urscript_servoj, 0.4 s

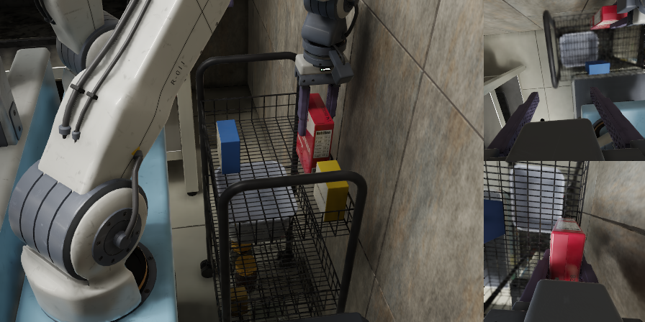R joints -44 40 88 1 52 -46, 629 158 587, -1 0 -100, 100 0 -1, 35. L joints 31 -13 120 0 73 -31, 492 314 788, 0 0 -100, 0 -100 0, 80. Torso joints 353. Camera 384 -595 1129, 12 78 -62, 99 -15 0
servoj([-0.7733, 0.7021, 1.5299, 0.0106, 0.9159, -0.8051]) # right
rq_move(145) # right
servoj([0.5488, -0.2330, 2.0968, -0.0001, 1.2777, -0.5487]) # left
rq_move(0) # left
set_torso([0.353])

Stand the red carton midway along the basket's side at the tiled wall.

servoj([-0.7727, 0.7076, 1.5311, 0.0106, 0.9083, -0.8058]) # right
rq_move(61) # right
